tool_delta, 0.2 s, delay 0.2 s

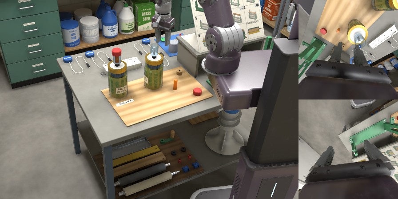R 692 736 1488, 0 100 0, -99 0 -15, 94. L 79 840 1473, 4 100 7, -83 -1 55, 38. Base. Camera 1879, 1 63 78, 100 -2 0

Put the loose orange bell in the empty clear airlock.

R499499501500500500500 L485444567500504486500 B500500500
